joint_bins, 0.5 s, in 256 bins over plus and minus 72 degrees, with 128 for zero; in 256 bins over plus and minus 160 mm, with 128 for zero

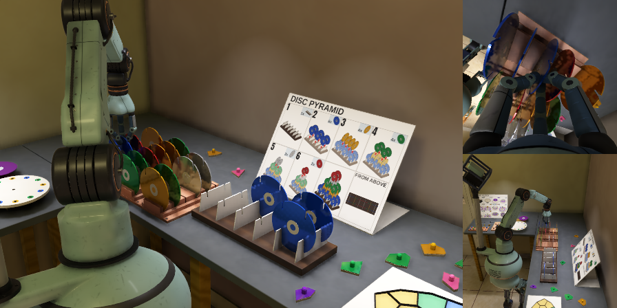R joints 26 29 87 4 57 48, 473 -239 114, -2 1 -100, 24 -97 -1, 0, tips 0 -8 147, 6 5 146, -5 5 146. Torso joints 257. Base. Camera -989 232 687, 79 -47 -38, -51 -86 1

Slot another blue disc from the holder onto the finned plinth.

128 126 127 128 131 128 41 128 129 127 127 127 126 130 126 126 128 128 128 128
